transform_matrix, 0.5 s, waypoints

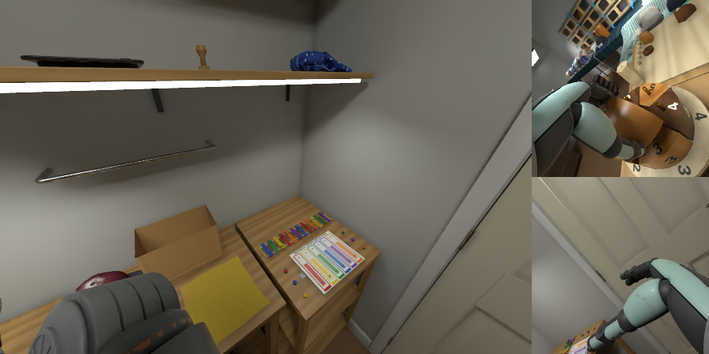R 318 -273 1076, 49 87 -2, 87 -49 6, 81, tips 13 -10 103, 18 89 104, 3 90 105. L -372 577 971, -12 -4 -99, 92 36 -12, 50, tips 13 -6 105, 17 -68 105, 3 -69 105. Base. Head 46 28. Camera 60 67 1539, 60 64 -48, 72 -69 -1
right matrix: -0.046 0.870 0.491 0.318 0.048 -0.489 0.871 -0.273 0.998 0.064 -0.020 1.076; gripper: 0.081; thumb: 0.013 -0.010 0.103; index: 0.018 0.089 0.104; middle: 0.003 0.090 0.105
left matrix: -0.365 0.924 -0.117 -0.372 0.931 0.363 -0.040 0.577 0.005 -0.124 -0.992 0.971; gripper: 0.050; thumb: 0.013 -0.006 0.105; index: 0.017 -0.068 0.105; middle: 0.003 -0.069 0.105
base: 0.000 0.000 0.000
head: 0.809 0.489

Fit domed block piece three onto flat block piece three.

right matrix: -0.045 0.870 0.491 0.318 0.047 -0.489 0.871 -0.273 0.998 0.062 -0.019 1.076
left matrix: -0.364 0.924 -0.117 -0.375 0.931 0.362 -0.039 0.575 0.006 -0.123 -0.992 0.953; gripper: 0.036; thumb: 0.014 -0.029 0.102; index: 0.017 -0.055 0.104; middle: 0.003 -0.060 0.103
base: 0.001 0.000 0.000
head: 0.796 0.485
